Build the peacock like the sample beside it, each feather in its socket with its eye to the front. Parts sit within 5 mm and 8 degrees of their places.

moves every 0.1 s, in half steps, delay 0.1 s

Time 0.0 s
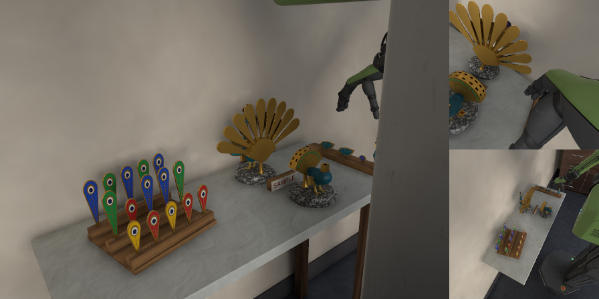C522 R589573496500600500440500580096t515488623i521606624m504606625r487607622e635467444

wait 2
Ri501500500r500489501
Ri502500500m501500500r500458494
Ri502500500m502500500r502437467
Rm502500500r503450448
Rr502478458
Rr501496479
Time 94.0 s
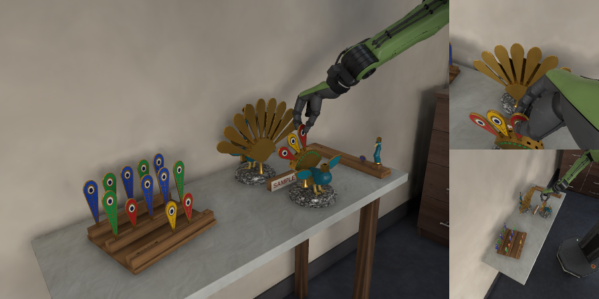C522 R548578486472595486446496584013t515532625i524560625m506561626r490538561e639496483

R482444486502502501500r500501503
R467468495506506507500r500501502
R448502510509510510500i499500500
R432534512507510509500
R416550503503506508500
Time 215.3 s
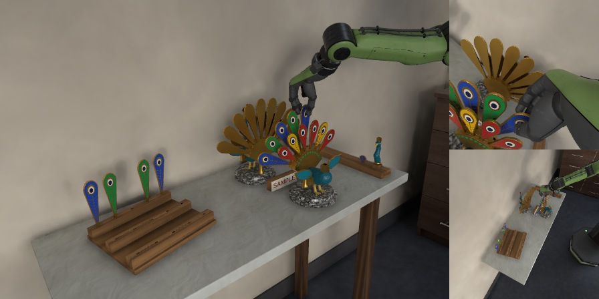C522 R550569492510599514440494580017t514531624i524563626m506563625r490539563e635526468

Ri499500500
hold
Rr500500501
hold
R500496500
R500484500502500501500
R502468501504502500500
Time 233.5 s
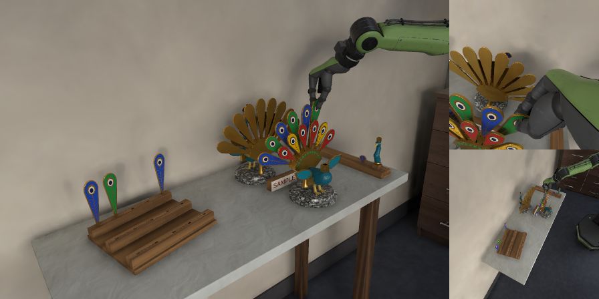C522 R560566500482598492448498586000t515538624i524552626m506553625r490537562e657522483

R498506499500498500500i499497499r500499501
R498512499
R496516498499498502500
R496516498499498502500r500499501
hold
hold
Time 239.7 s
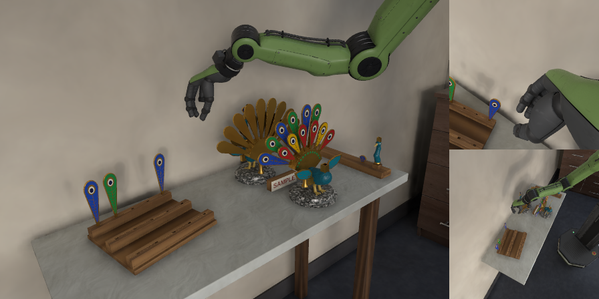C522 R472562477478597493428489569017t515530625i524563625m506562625r490540566e574530466

B549499490
B541500492
B534500494
B525500495
B517500495
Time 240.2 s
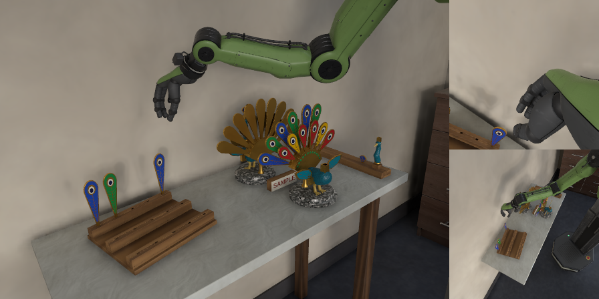C522 R454563480478597494430489571017t515530625i524563625m506562625r490540566e556530466

hold
hold
hold
hold
hold
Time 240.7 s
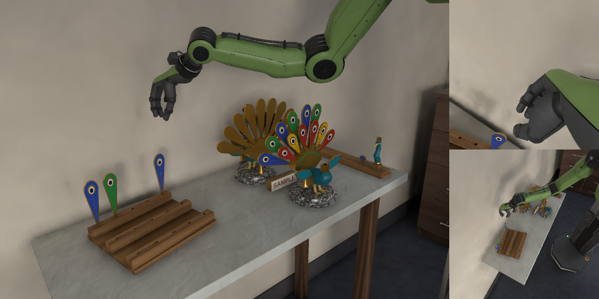C522 R453562480477597494431488571017t515530625i524563625m506562625r490540566e555531466

hold
R493514501
R489526504497498501500
R483544504497498503500
R478560506497498503500
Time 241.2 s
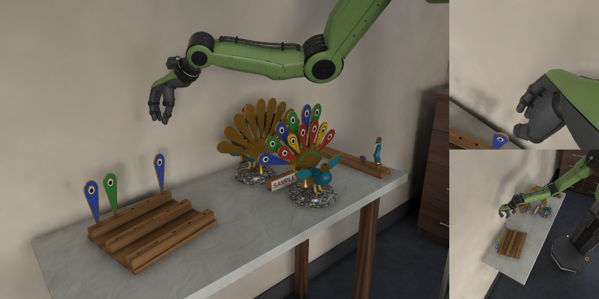C522 R451567481477597492430489571017t515530625i524563625m506562625r490540566e553530465

R479572504497496503500
R483574504497496503500
R489572504497496503500
R494568504497496503500
R497556503
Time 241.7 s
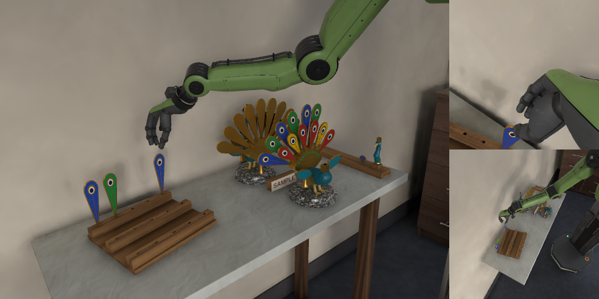C522 R446588482475596488428490568017t515530625i524563625m506562625r490540566e549530461

R497546501
R497536501498498499500
R499526502
R501514503
hold
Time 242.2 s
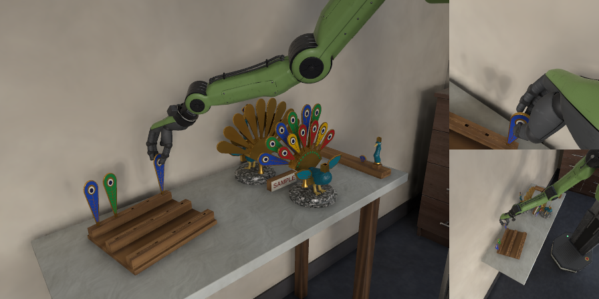C522 R446595482476596487427491568017t515530625i524563625m506562625r490540566e545529459

hold
hold
Rt500506500i500496500m500495500
hold
Rt500506500i500495500m500495500
Rt500506500i500495500m500495500
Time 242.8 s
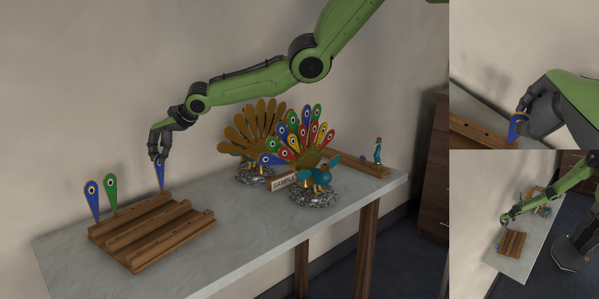C522 R446595482476596487427491568008t515536625i524559625m506558625r490540566e545529459

Rt500505500i500495500m500495500
Rt500506500i500495500m500495500
Rt500502500i500495500m501500500
Rt500506498i500499499m500498499
Rt501510496i499497498m500496497r500501498
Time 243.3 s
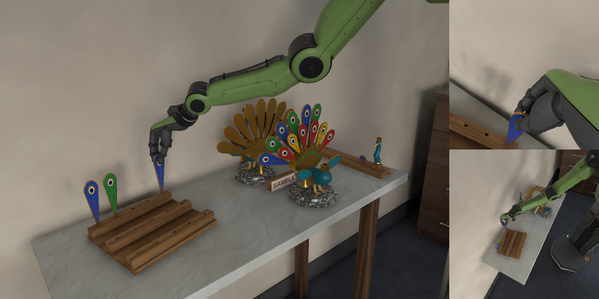C522 R446595482475596487427490568001t515539625i524554626m507555626r490540566e545529459

Rt501513495i499496498m499494497r500500497
Rr500500497
Rr500498499
Ri498495498r500498499
hold
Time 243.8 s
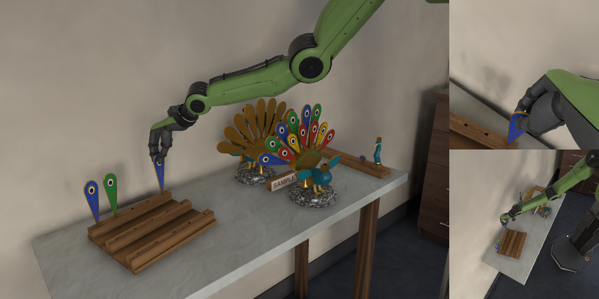C522 R446595482476596487427491568000t515540625i524555626m506555625r490539563e545529459

Rr500498500
hold
hold
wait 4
R501488498
R499476497
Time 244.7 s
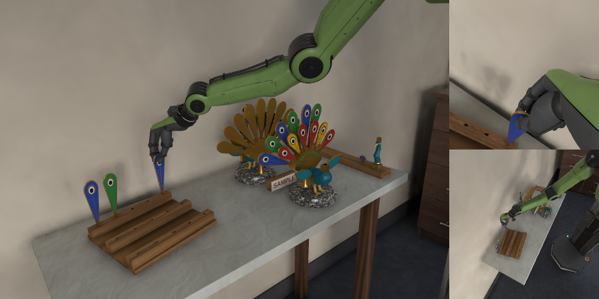C522 R446594482476596487427490568000t515540624i523555625m506555625r490537563e546529459

R502466496500502500500
R503464497499502502500
R509458504500504504500
R515450515502506510500
R534442537501508522500
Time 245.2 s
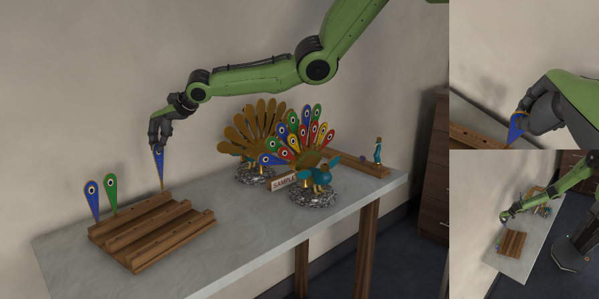C522 R447584483472595489430487570000t515540624i523555625m506555625r490537563e552531462

R553436554498508534500
R569432547493502545500
R573428527486492546500
R576430492479482543500
R571432461474474535500
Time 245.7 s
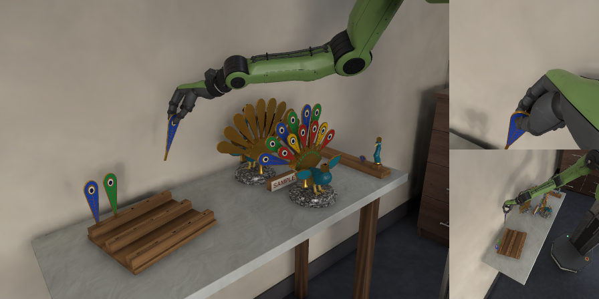C522 R463565491441578480436470571000t515540624i523555625m506555625r490537563e581528484

R562446442474472524500
R551460439477474514500
R537474451482482507500
R525484467488488503500
R513492484
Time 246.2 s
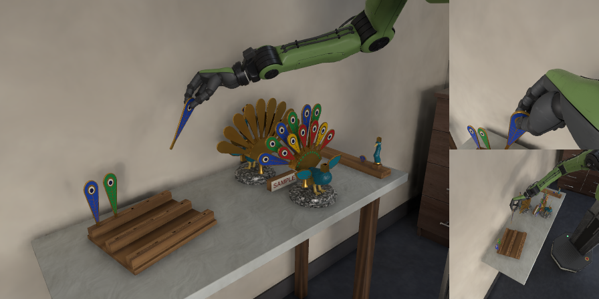C522 R475555477438564455427474563000t515540624i523555625m506555625r490537563e594518495

hold
hold
R500500500
B499500499
B492500495
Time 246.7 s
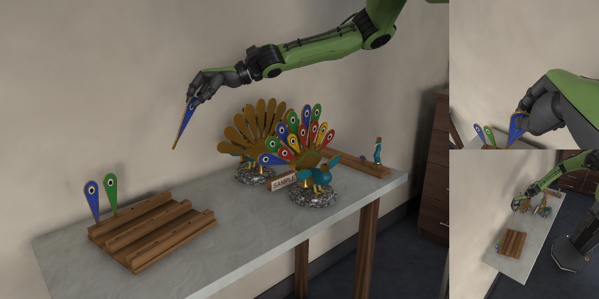C522 R475554477438564454427474563000t515540624i523555625m506555625r490537563e594517495

B480500488
B466501479
B453501471
R513494501 B443502465
R508496501 B438502462
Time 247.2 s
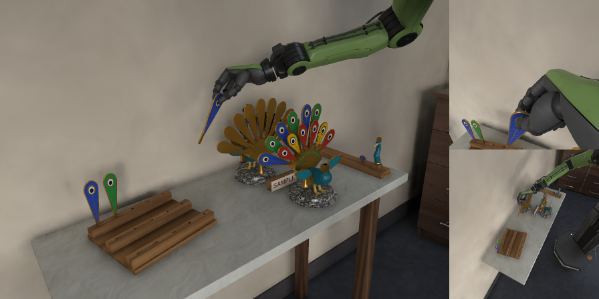C522 R507555490434564461433474570000t515540624i523555625m506555625r490537563e622517497

B436502461
B438502463
B444502465
B454501470
R496500498 B465501479
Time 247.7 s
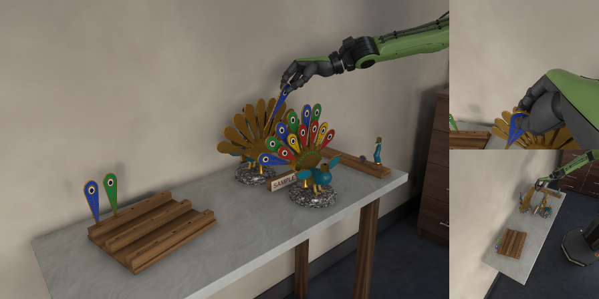C522 R547554502430564468442474577000t515540624i523555625m506555625r490537563e666517495

B479500487
hold
R490504498
hold
hold
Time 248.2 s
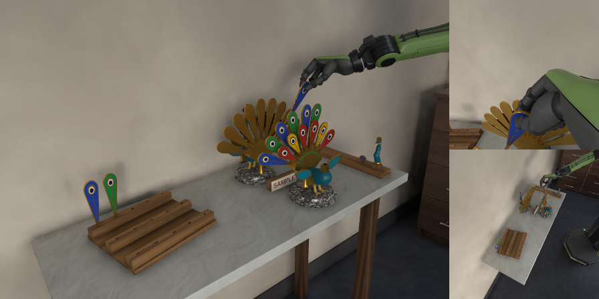C522 R553555503429564470443474578000t515540624i523555625m506555625r490537563e673517493

hold
R516502503498500499500
R523512508495498496500
R535524515493498491500
R548532521490498489500
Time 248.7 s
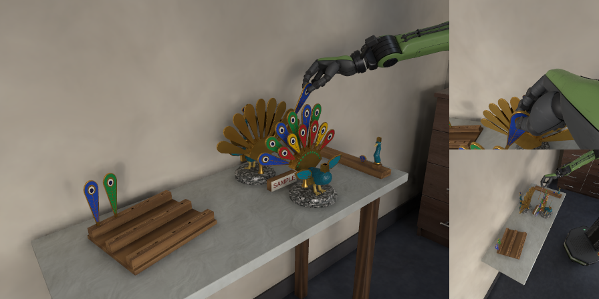C522 R558557505432565468442478578000t515540624i523555625m506555625r490537563e676513496

R561538525487498485500
R568538525485500485500
R555536513486502487500
R538532499487502494500
R517526490492502499500
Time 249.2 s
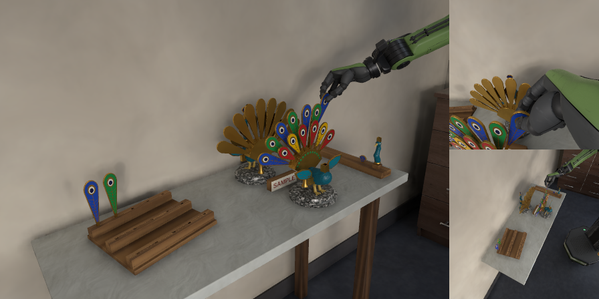C522 R572567509438568460441494580000t515540624i523555625m506555625r490537563e681504500

R505518489497502501500
R499508493502502501500
hold
hold
R500500500
hold
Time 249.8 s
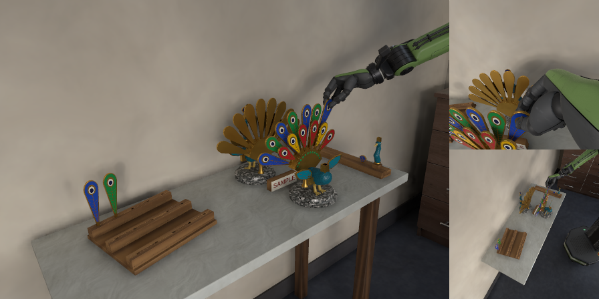C522 R572569508437567460442494581000t515540624i523555625m506555625r490537563e682507498

R499502497
R495506496501502503500
R493508497
R495510496502502501500
R496510494502502501500
R496510494
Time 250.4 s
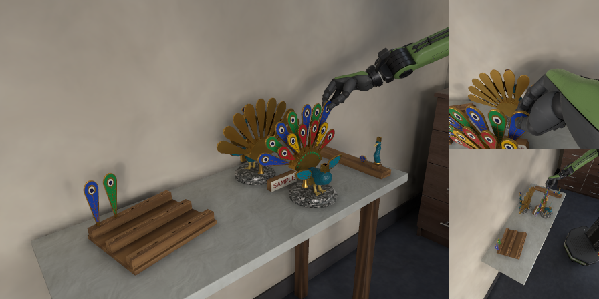C522 R571571507436567462443492582000t515540624i523555625m506555625r490537563e682511495

R498506495
R499502497502500501500
hold
hold
hold
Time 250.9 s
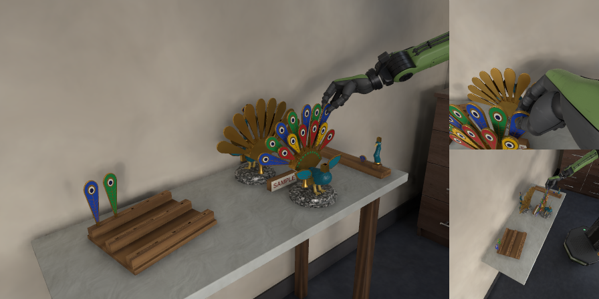C522 R571572506436567463443491582000t515540624i523555625m506555625r490537563e682513494

R499506497499500502500
R496512494499502502500
R495514491
R495512491502502501500
hold
hold
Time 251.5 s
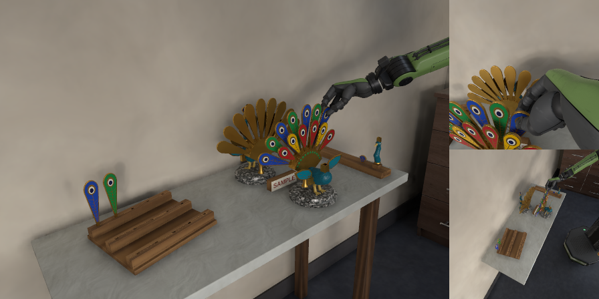C522 R570575505434566464445490583000t515541624i523555625m506555625r490537563e681517490

R500502500
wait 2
R499500497t501508497i499496498m500496498r500499501
Rt500503499i500499499m500499499r500499500
Rt500499500i500501500m500501500r500501500
Rt500498500i500502500m500502500r500501499
Rt500497500i500503500m500503500
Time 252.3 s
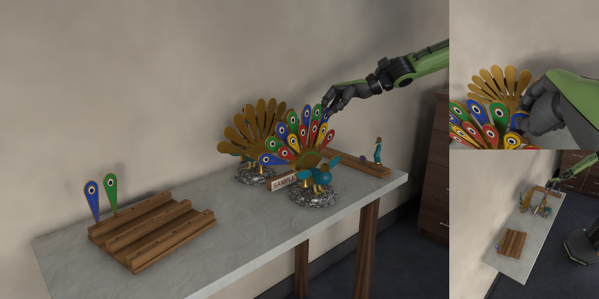C522 R570575505434566464445490583003t515539625i523557625m506556625r490537563e681517490

R500498500t500496500i500504500m500504500
R505486504498498499500t500493500i500506500m500506500r500501502
R511474509497496497500i500504500r500502503
R515460522497496492500r500503503
R509452534500500489500
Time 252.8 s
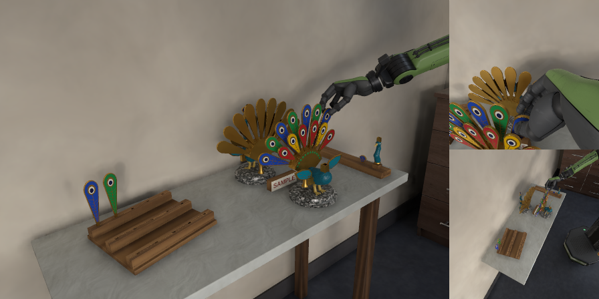C522 R571571506436567462443492582016t515532624i523563625m506562625r490538565e682509496

R486454562508510491500
R464462587519522495500
R453470604525532498500
R453478604525536498500
R455484594521536496500
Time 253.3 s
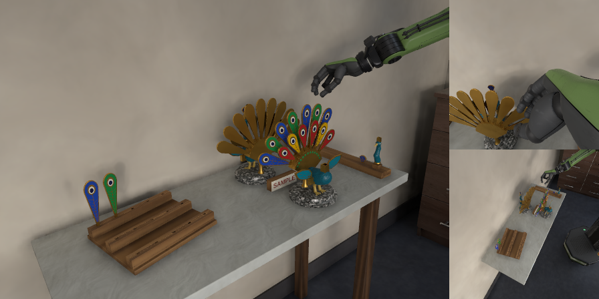C522 R565562527435574481457485589017t515531624i523563625m506563625r490540566e674506501

R459486580516532494500
R469486561511526496500
R480488541506518496500
R490490522
R497496507
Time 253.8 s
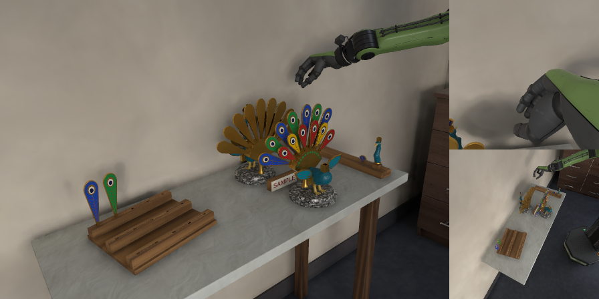C522 R558559544437577504477476594017t515531624i523563625m506563625r490540566e664514498

hold
hold
B501500501
R500500500 B506500507
B517500519
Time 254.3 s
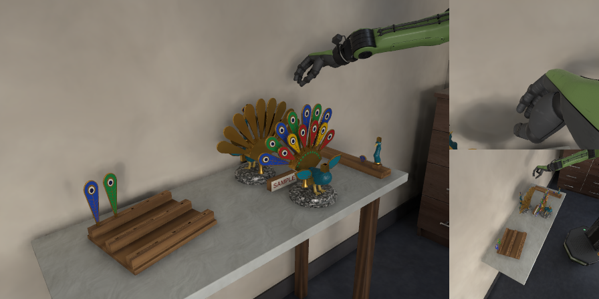C522 R557558544436577504477476594017t515531624i523563625m506563625r490540566e663514498

R496500500 B529501534
R487504499 B541502549
B551503560
R489504495 B559504566
B564505572
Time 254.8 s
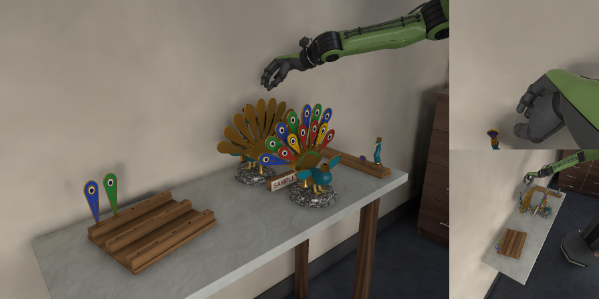C522 R516558529436577495463476590017t515531624i523563625m506563625r490540566e622514498

B567505575
B568505576
B567505573
B563505569
B556504561
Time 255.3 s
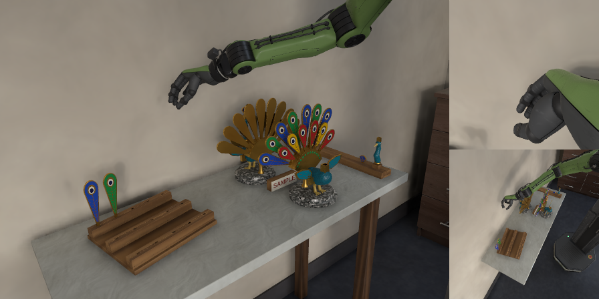C522 R449559485440577478441476577017t515531624i523563625m506563625r490540566e559514484

B547503551
R508494501 B537502539
R509494504 B526502527
B514501514
R506498507
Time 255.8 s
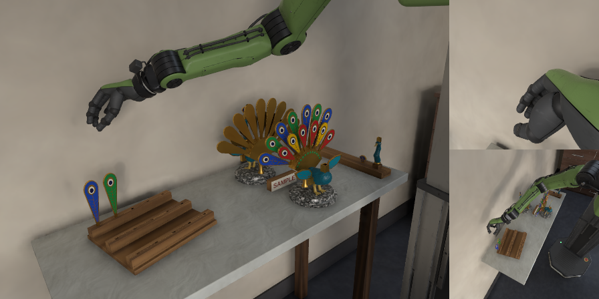C522 R416558452445577469429476566017t515531624i523563625m506563625r490540566e530514471

hold
hold
hold
R497500497
hold
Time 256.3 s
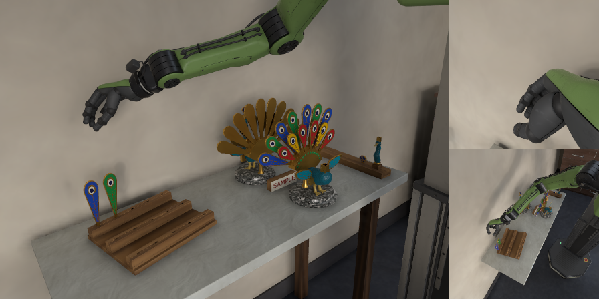C522 R416558453444577469429476567017t515531624i523563625m506563625r490540566e530514472

hold
hold
hold
hold
R498514506504504495500 B500500500
